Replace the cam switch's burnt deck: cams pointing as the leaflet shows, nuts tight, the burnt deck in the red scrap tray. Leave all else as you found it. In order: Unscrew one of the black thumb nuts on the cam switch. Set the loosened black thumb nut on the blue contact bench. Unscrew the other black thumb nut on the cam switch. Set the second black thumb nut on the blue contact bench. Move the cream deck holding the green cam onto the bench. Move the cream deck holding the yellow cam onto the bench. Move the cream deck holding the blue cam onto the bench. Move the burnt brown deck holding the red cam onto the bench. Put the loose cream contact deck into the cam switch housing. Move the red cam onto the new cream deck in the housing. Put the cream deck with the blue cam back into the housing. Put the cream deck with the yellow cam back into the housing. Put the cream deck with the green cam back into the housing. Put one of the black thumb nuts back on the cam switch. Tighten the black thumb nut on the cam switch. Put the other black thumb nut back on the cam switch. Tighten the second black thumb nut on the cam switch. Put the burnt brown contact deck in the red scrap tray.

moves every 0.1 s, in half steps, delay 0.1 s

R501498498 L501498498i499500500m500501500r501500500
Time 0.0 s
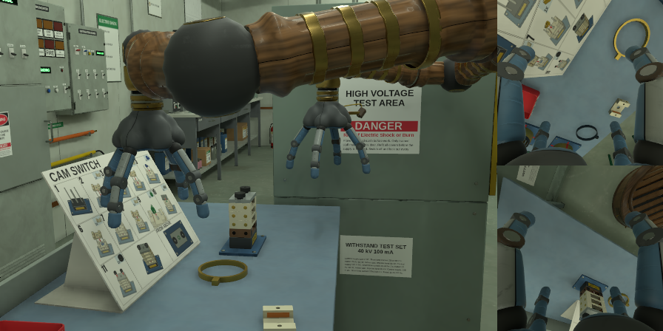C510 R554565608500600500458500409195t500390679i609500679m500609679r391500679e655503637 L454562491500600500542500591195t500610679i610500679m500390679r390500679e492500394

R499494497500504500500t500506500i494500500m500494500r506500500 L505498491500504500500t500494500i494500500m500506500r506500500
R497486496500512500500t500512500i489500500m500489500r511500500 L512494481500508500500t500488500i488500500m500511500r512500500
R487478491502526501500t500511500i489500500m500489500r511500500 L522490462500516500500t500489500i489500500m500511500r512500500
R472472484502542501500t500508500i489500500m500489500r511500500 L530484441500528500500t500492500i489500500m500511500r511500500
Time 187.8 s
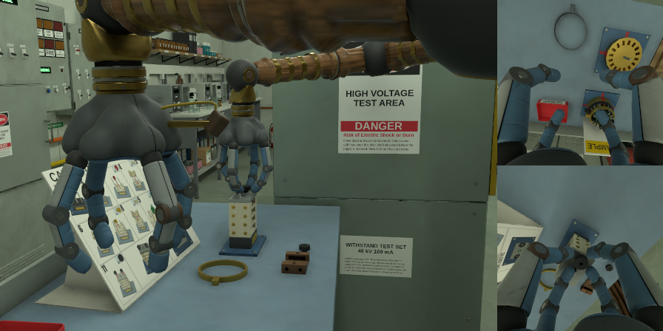C510 R497572582500600500594500465038t500471679i529500678m500529679r471500679e593491622 L464552399500600500568500427099t500559679i560500679m500441679r441500679e538490325

R504498502500408500500
R504498500500426500500
R503500499500462500500
R502498501e495496497
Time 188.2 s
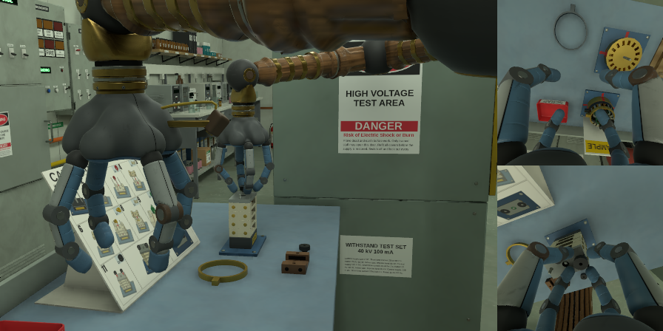C510 R497572582500600500597500524038t500471679i529500678m500529679r471500679e593490622 L464551399500600500568500427099t500559679i560500679m500441679r441500679e538490325

Re496496498
hold
Rt500505500i496500500m500494499r505500500
R504498502500502500500i491500500
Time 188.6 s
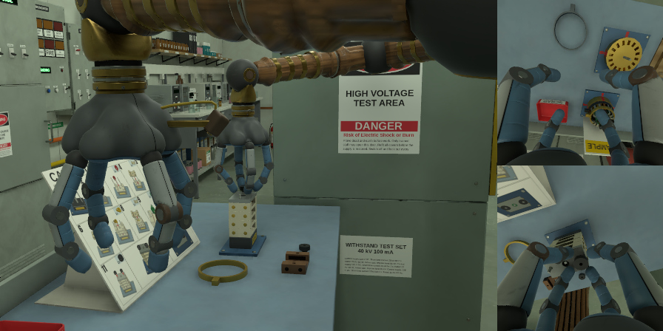C510 R497572582500600500597500525038t500472679i529500678m500529679r471500679e593489623 L464551399500600500568500427099t500559679i560500679m500441679r441500679e538490325

R502498501500504500500t500505500i496500500m500495500r505500500
R502498501500506500500t500505500i495500500m500496500r505500500
R503500499500514500500t500502500i499500500m500498500r502500500
R504500500499526502500t500502498i494500497m500495497r505500497
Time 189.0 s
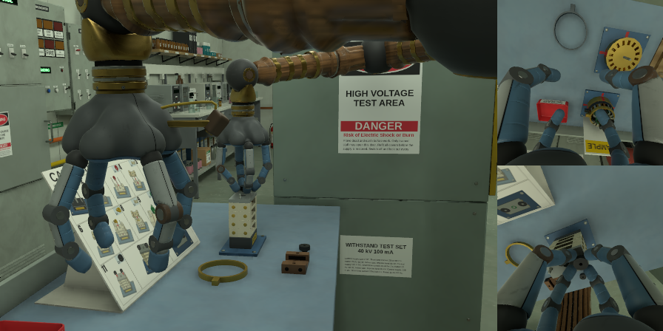C510 R497572582501600500598499521026t500478679i523500679m500524679r477500679e593489622 L464551399500600500568500427099t500559679i560500679m500441679r441500679e538490325

R504500502499544502500t500506495i487500493m500488493r511500493e496504498
R504498502500570500500t500511493i480500489m500482489r517500490
R503496499500586500500t500511494i481502490m499483490
R503496499500592500500r516499491e497508496
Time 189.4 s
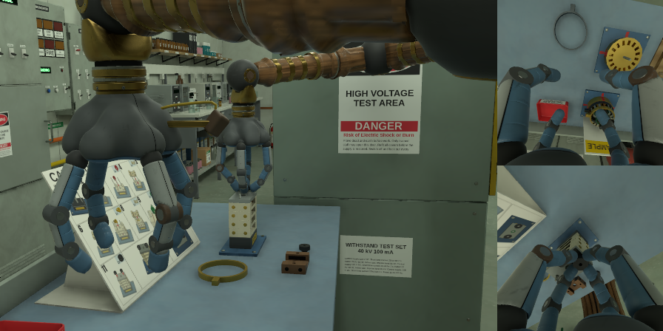C510 R497573582500600500598500479021t500480677i521498678m501521677r480501677e593490623 L464551399500600500568500427099t500559679i560500679m500441679r441500679e538490325

R503496499500592500500i482503490m498484491
R503496499500592500500r515498491e493502496
R503496499500594500500
R503496499500594500500
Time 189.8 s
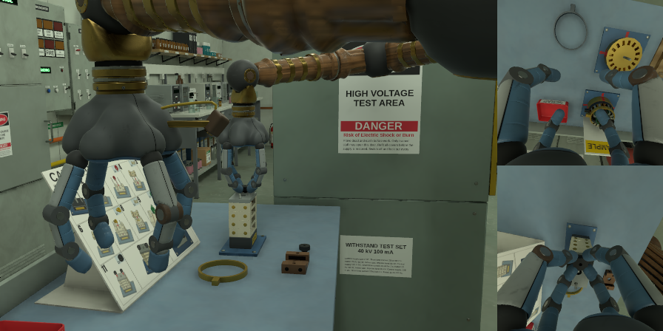C510 R497573582500600500561500421021t500480677i521499678m501521677r480501677e593491623 L464552399500600500568500427099t500559679i560500679m500441679r441500679e538490325

R503496499500592500500e496510495
R503496499500592500500
R503496499500592500500e496508495
R503496499499592502500i482504490m497484492
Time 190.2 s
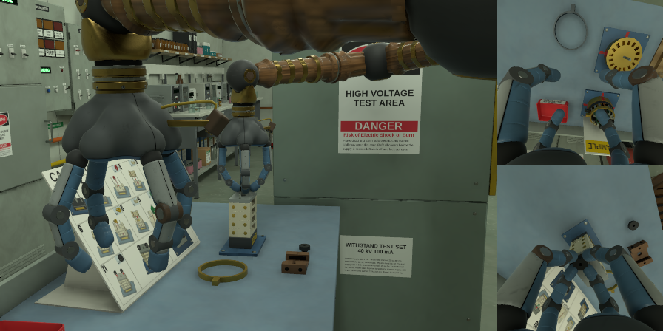C510 R497573582500600500495500400021t500480677i521499678m501521677r480500677e594494622 L464551399500600500568500427099t500559679i560500679m500441679r441500679e538490325

R501496498499592502500e497512496
R501496498500594500500
R501496498500594500500e494510495
R501496498500592500500
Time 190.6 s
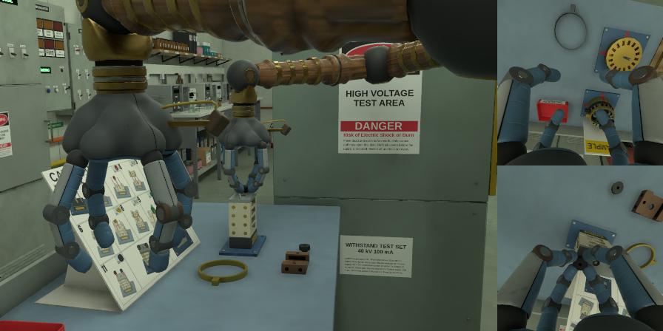C510 R497573582500600500431501428021t500480677i520499677m500520677r480500677e594496622 L464551399500600500568500427099t500559679i560500679m500441679r441500679e538490325

R501496498499592502500e496512495
R500496500499592502500
R500496500499592502500e494512495
R500496500500594500500
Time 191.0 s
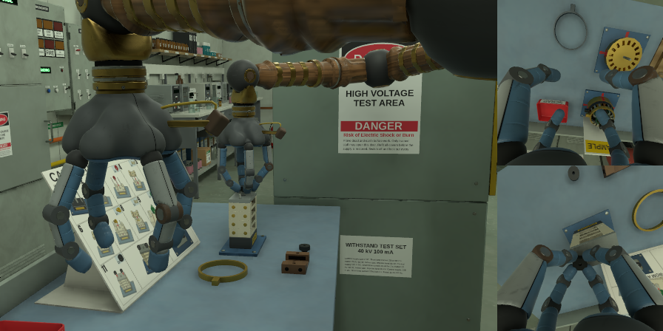C510 R497573582500600500401500489021t500480677i520499677m499520677r480499677e594499622 L464551399500600500568500427099t500559679i560500679m500441679r441500679e538490325

R500496500500596500500
R500496500499598502500e496516494
R502496501499598502500i483504490m500485492r517499491
R502496501500596500500e496516494
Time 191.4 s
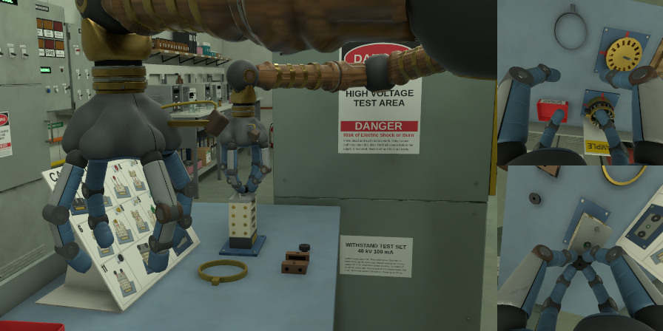C510 R497573582500600500419500559021t500480677i520500677m498520677r479499677e594502621 L464551399500600500568500427099t500559679i560500679m500441679r441500679e538490325

R502494501500596500500
R502494501500596500500e495516493
R502496501502598501500
R503496499502598501500e496520491
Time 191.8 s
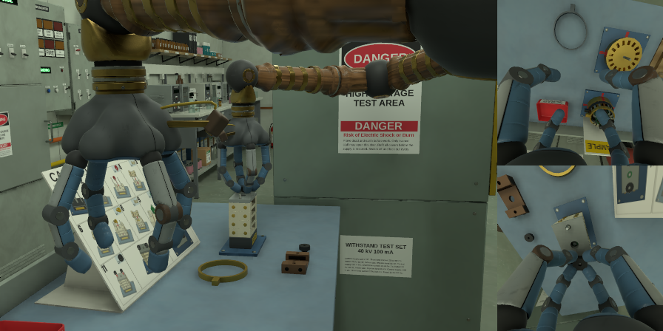C510 R497573582501600500479500598021t500480677i520500677m498521678r479499677e594506620 L464551399500600500568500427099t500559679i560500679m500441679r441500679e538490325

R503494499499596502500
R502496501499596502500e497520492
R502496501500598500500
R503494499500594500500e494520490
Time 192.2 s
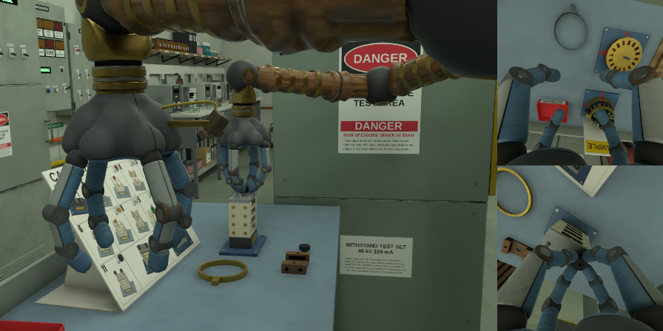C510 R497573582500600500551500586021t500480677i520500677m499521678r479499677e595511619 L464551399500600500568500427099t500559679i560500679m500441679r441500679e538490325

R503496499502564501500
hold
R503494499500504500500t500509495i483502490m500484490r517500490
hold
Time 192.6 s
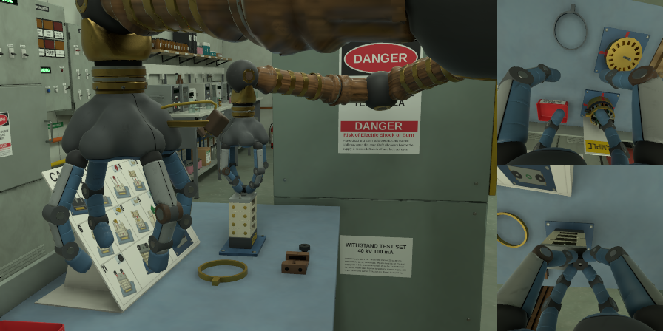C510 R497573582500600500579500561021t500480677i520500677m499521678r480499677e595514618 L464551399500600500568500427099t500559679i560500679m500441679r441500679e538490325

Rt500508496i485502492m500486492r515500492
R503494499499498502500t500503498i494501497m500494497r506500497
R503494499499496502500t500499500i501500500m500500501r500499500
R504496500500486500500m500501500r499499500
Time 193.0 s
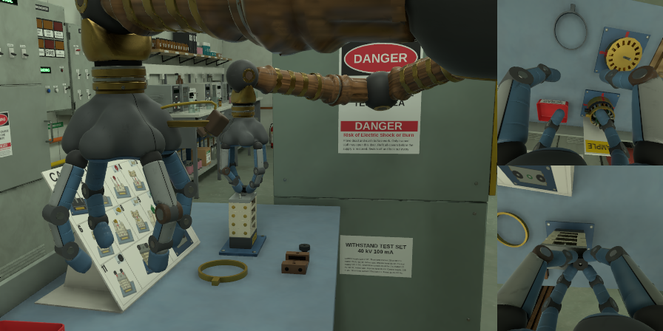C510 R497573582500600500579500562022t500480677i521500678m499522678r479500677e595514618 L464551399500600500568500427099t500559679i560500679m500441679r441500679e538490325

R504496502500470500500t500498500i501500500m500501500r498499500
R502498501500444500500t500498500i501500499m500501499r498500500e495484502
R502498501500418500500t500496500i502499499m500503499r496500500
R504498502500406500500t500498500i503499499e495472506
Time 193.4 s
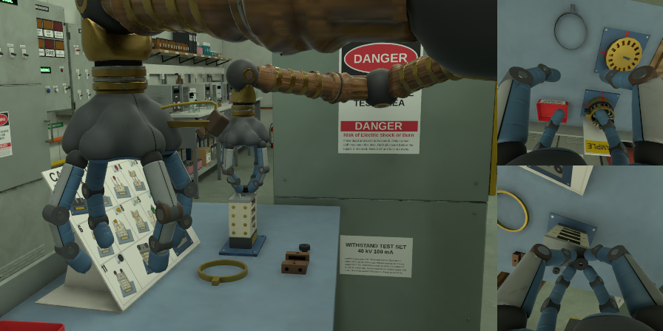C510 R497572582500600500555500583028t500477677i523501678m498525678r477499678e595512619 L464551399500600500568500427099t500559679i560500679m500441679r441500679e538490325

R504500502500404500500t500499500i502500500r498500500
R504498502500402500500t500498501i503500501m501502501r498501501e495476504
R502498501500402500500t500497501i503500501m501502501r498501501
R504498502498404499500t500497501
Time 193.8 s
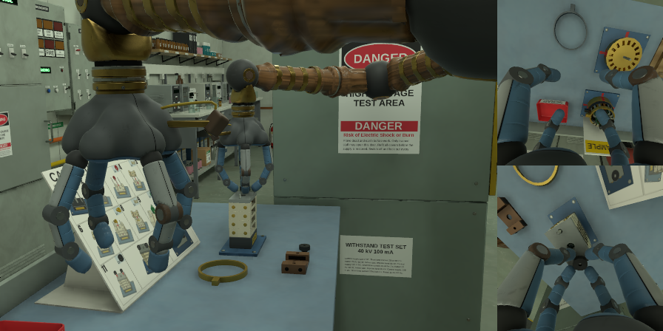C510 R497572582500600501484499599033t500475678i526500678m499527678r474500678e594507620 L464551399500600500568500427099t500559679i560500679m500441679r441500679e538490325

R504500502498406499500t500498501i502500501e495480502
R502498501499406502500r499500501
R502496501499406502500t500499500r499500500
R504498502500406500500r499500500e496486500
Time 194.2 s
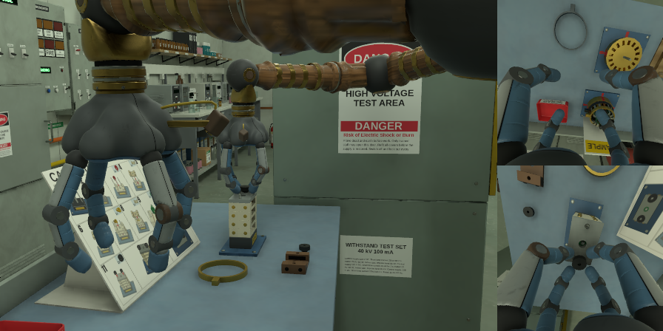C510 R497572582500600500423500563036t500472679i528500679m499528678r472500679e594503621 L464551399500600500568500427099t500559679i560500679m500441679r441500679e538490325

R504498502500408500500
R503498499500408500500e494486499
R503500499500408500500
R502498501500406500500e492484498
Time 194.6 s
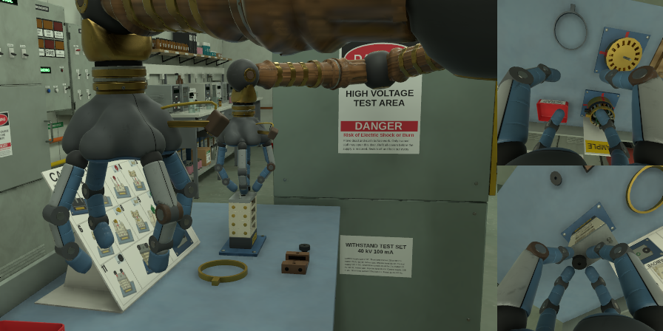C510 R497572582500600500400500498037t500471678i529500679m500528678r471500679e594500622 L464551399500600500568500427099t500559679i560500679m500441679r441500679e538490325

R504498502500406500500
R504498502500408500500e494486499
R504500500500408500500
R502498501500408500500e490486497
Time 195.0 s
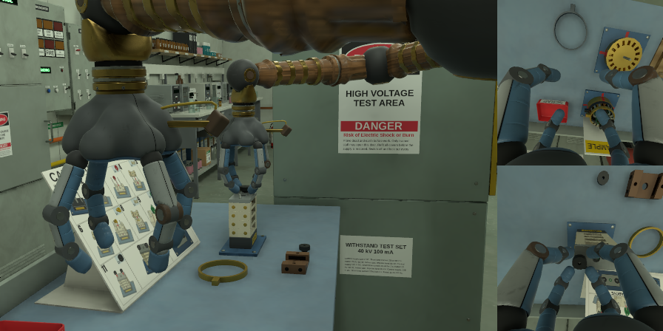C510 R497573582500600500426500433037t500471678i529500679m500528678r471500679e594496622 L464551399500600500568500427099t500559679i560500679m500441679r441500679e538490325

R502498501500406500500
R502498501500406500500
R504498500500408500500e495492497
R504498502500408500500
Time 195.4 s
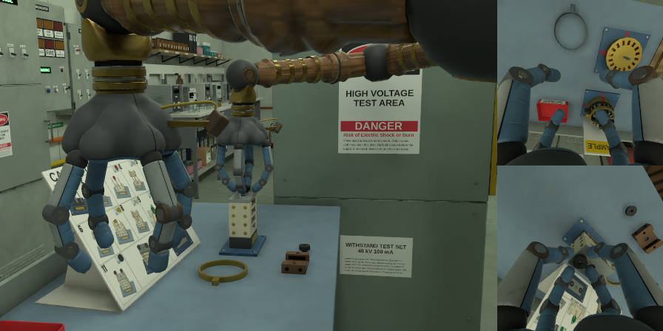C510 R497572582500600500488500401037t500471678i529500679m500528678r471500679e593494622 L464551399500600500568500427099t500559679i560500679m500441679r441500679e538490325

R504498502499408502500e496492498
R504500502499408502500
R504498502500406500500e495492497
R503498499500406500500
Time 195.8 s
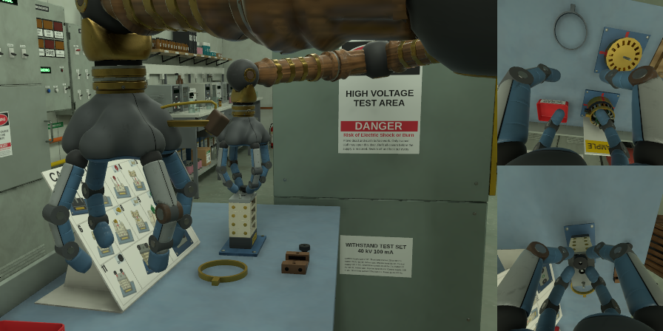C510 R497573582500600500555500417037t500471678i529500679m500528678r471500679e594492623 L464551399500600500568500427099t500559679i560500679m500441679r441500679e538490325

R502496501500408500500e495492497
R502500501500408500500
R502500501499406502500e496494498
R504500500499406502500
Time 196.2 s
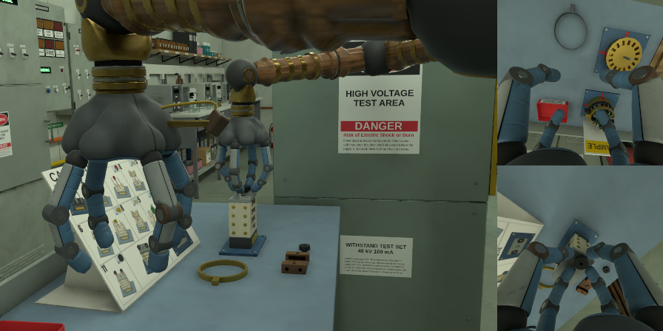C510 R497573582501600500596499473037t500471678i529500679m500528678r471500679e593490622 L464551399500600500568500427099t500559679i560500679m500441679r441500679e538490325

R504496502500412500500e496494498
R504498502500444500500
R502498501500480500500
hold
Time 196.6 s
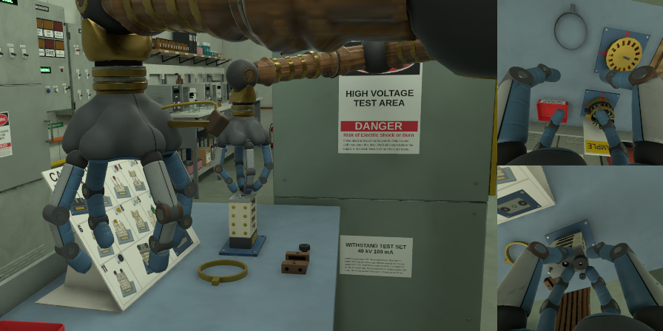C510 R497572582500600500597500525037t500471678i529500679m500528678r471500679e593489622 L464551399500600500568500427099t500559679i560500679m500441679r441500679e538490325

hold
Rt500501500i498500500m500499500r502500500
R504498502500502500500t500504500i495500500m500496500r505500500
R504498502500506500500i495500500
R504498500499510502500t500504500i495500500m501496500r505500500
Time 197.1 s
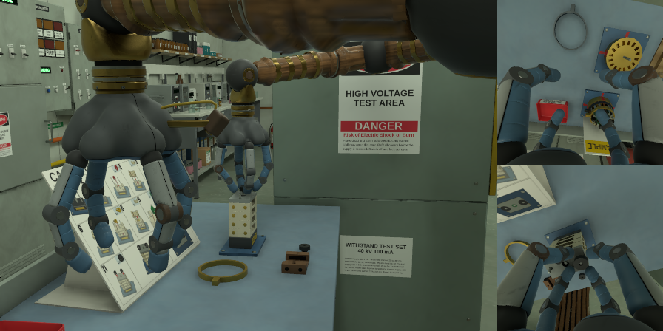C510 R497572582501600500597499524035t500473678i527500679m499527679r473500679e593489622 L464551399500600500568500427099t500559679i560500679m500441679r441500679e538490325

R504498500499520502500t500504500i495500500m501496500r505500500
R502498501500536500500t500504500m500496500e491498495
R502500501500560500500t500500499i497500498m500498499r502500499
R502500501500582500500t500504497i490501494m499491495r509500495
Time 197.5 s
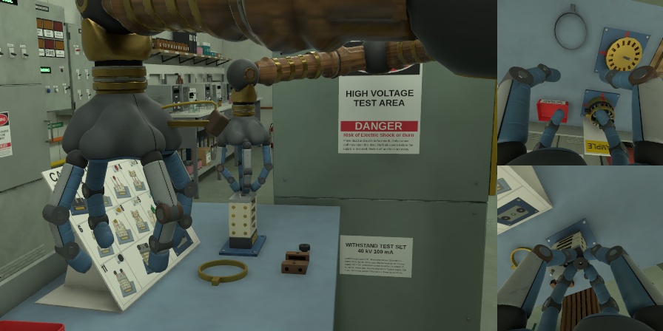C510 R497572582500600500600500508026t500478679i523499680m501523679r478500679e593489623 L464551399500600500568500427099t500559679i560500679m500441679r441500679e538490325

R503500499500590500500t500509494i482501490m499483490r517499490e497512496
R503498499500592500500t500512494i479501488m499481489r519500488
R503498499500592500500e493502496
R503496499500592500500t500510495m500482490r518501490
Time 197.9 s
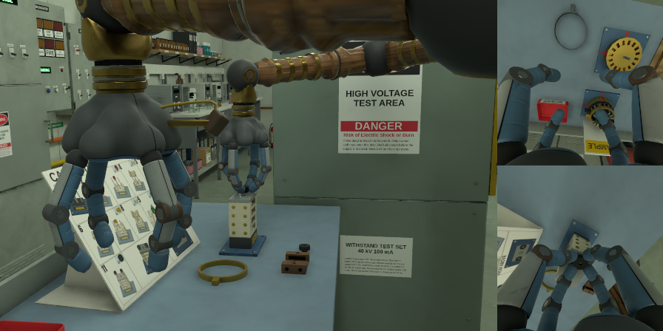C510 R497573582500600500584500446023t500479677i521499678m500522678r480500678e593491623 L464551399500600500568500427099t500559679i560500679m500441679r441500679e538490325

R503496499500594500500i480502489
R503496499500594500500e494508495
R503496499500592500500
R503496499500592500500
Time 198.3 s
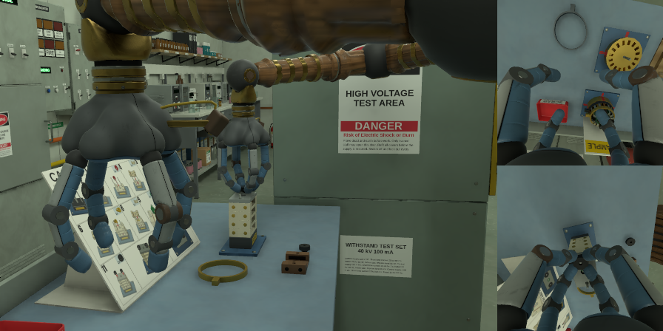C510 R497573582500600500528500404022t500479677i521498678m501521678r480500678e593492623 L464551399500600500568500427099t500559679i560500679m500441679r441500679e538490325

R503496499499592502500e499514497
R503496499499592502500
R503496499500592500500e494510495
R501496498500592500500
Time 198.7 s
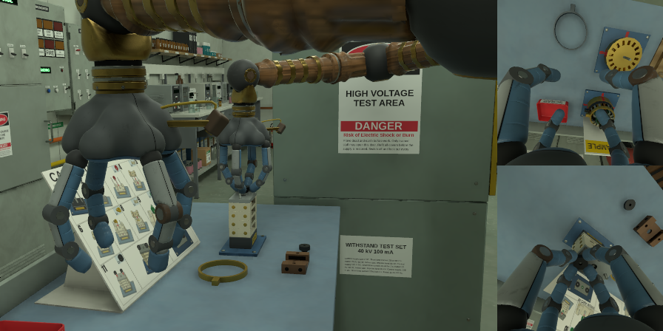C510 R497573582500600500459500409022t500479677i521498678m500521678r480500678e594495623 L464551399500600500568500427099t500559679i560500679m500441679r441500679e538490325

R501496498500592500500e494510495
R501496498499594502500
R501496498499594502500e496512495
R501496498499592502500
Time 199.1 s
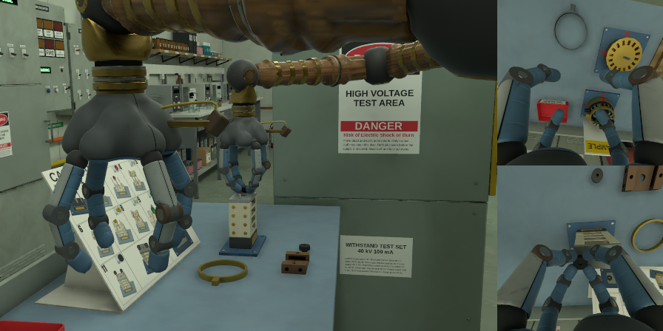C510 R497573582500600501410500457022t500479677i521498678m500521677r480500678e594497622 L464551399500600500568500427099t500559679i560500679m500441679r441500679e538490325

R501496498500592500500e495516493
R501496498500596500500t500511494i481503489m501483491e496516494
R501496498499596502500
R501496498499596502500e498518495
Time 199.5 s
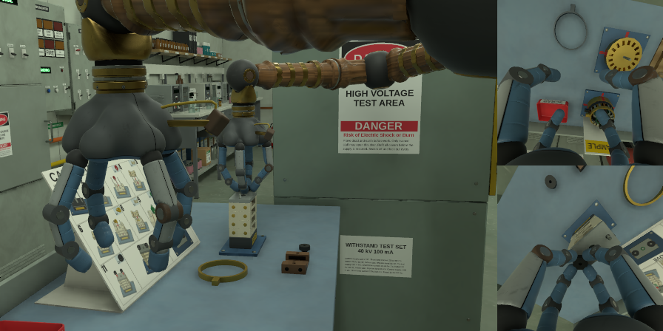C510 R497573582501600501404500527022t500479677i521498678m500521677r479500678e594500621 L464551399500600500568500427099t500559679i560500679m500441679r441500679e538490325

R500496500499598502500
R500496500500598500500e495516493
R500496500500596500500
R500496500499596502500e496516494
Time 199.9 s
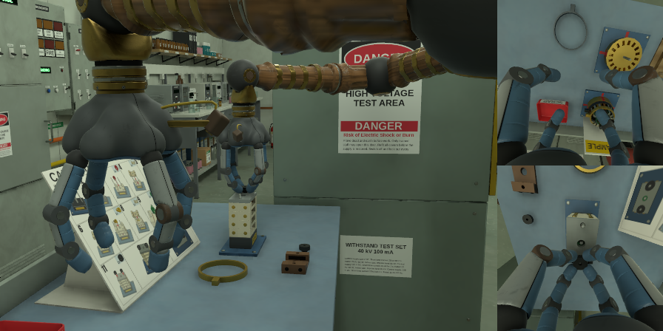C510 R497573582501600500447500585022t500480677i521499678m500521678r479500678e594504621 L464551399500600500568500427099t500559679i560500679m500441679r441500679e538490325

R500496500501596503500
R500496500502596501500e496520491
R500496500500598500500m502482490r519502489e496520491
R502496501499598502500
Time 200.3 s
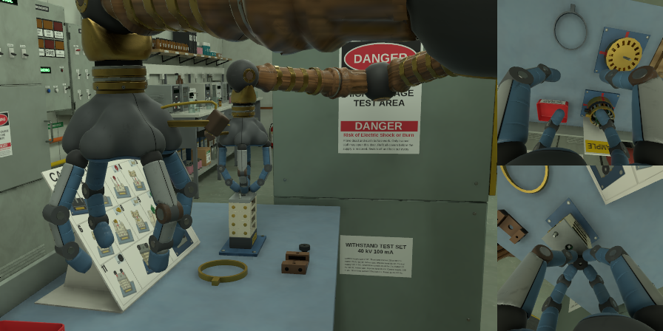C510 R497573582501600500517500599022t500480677i521499678m500522678r479500678e594508620 L464551399500600500568500427099t500559679i560500679m500441679r441500679e538490325

R502496501501596503500e497522492
R502496501500578500500
R502496501500540500500
hold
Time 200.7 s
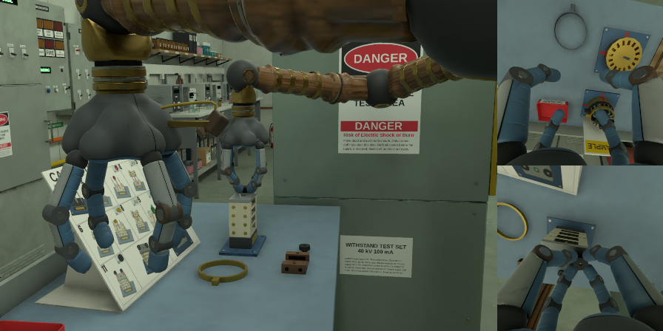C510 R497573582501600500576500565022t500480677i521499678m500522678r479500678e595513618 L464551399500600500568500427099t500559679i560500679m500441679r441500679e538490325

hold
Rt500508496i485501492m501485492r515501492
R502496501500496500500t500503498i494500497m500494497r506501497
R502496501500482500500t500499500i501500500m500501500r499500500
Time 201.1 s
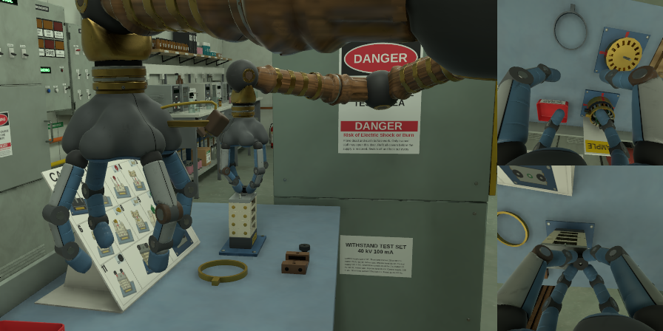C510 R497573582501600500579500562023t500480677i521499678m500522678r479500678e595513618 L464551399500600500568500427099t500559679i560500679m500441679r441500679e538490325

R502496501499466502500t500499500i501500500r499500500e496486503
R502496501499438502500t500498500i502500500m501501500r499500500
R504498502500414500500t500497500i502500500m501501500r498500500
R504500502500404500500t500497500i504500500m501503499r497500499e494476504
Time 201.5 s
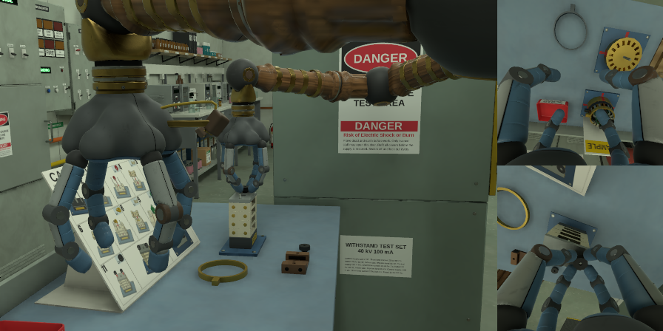C510 R497572582500600500552500586027t500478677i523500678m500524679r477500679e595511619 L464551399500600500568500427099t500559679i560500679m500441679r441500679e538490325

R504500502500404500500
R504498502500404500500t500498500i503500500m500502500r496500500e495476504
R503498499500402500500t500498501i502500500
R502496501499402502500t500497501i502500500m499502501e495482502
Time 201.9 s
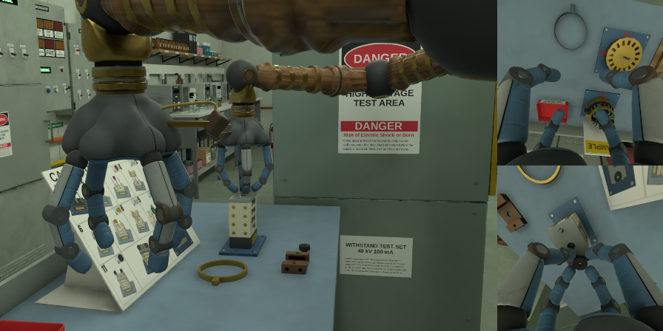C510 R497573582501600501481500598032t500475677i526500678m501527678r473500678e594506620 L464551399500600500568500427099t500559679i560500679m500441679r441500679e538490325

R504498502498406499500
R504498502500408500500t500498501e496486500
R503500499500408500500r499500501
R502498501500408500500e491480500
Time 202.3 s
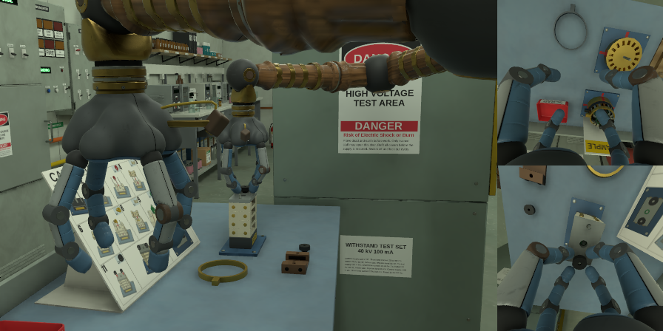C510 R497572582500600500421500561037t500472678i528500678m500528679r472500678e594502621 L464551399500600500568500427099t500559679i560500679m500441679r441500679e538490325

R504498502500406500500
R504498502500406500500
R504498502498408499500e492484498
R502498501498408499500
